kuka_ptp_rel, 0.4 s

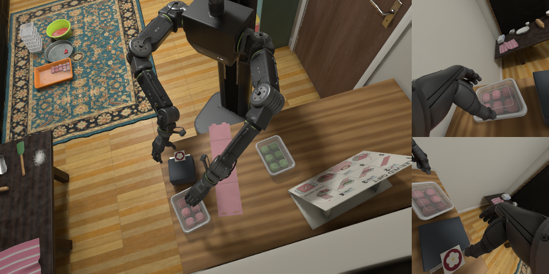R joints 103 -1 -115 69 73 -59 96, 626 83 982, 2 16 -99, 98 -21 -1, 70, tips 13 -2 104, 18 81 105, 3 81 105, -10 82 102, -23 79 90. L joints 108 36 -142 65 146 -17 -15, 702 277 963, 11 -19 -98, -97 21 -15, 70, tips 13 2 105, 18 -81 105, 3 -81 105, -11 -81 102, -23 -80 90. Torso joints 723. Base. Camera 835 541 2049, -31 -30 -90, -54 84 -9

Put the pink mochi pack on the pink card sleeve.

R: PTP_REL {A1 -0.65, A2 -0.22, A3 1.01, A4 -0.34, A5 -0.96, A6 -1.20, A7 0.18}
R: GRIP(69.8)
L: PTP_REL {A1 -2.37, A2 -2.36, A3 5.05, A4 -7.81, A5 -4.20, A6 -10.99, A7 3.23}
L: GRIP(70.0)
SET_torso({t1 -1.0})
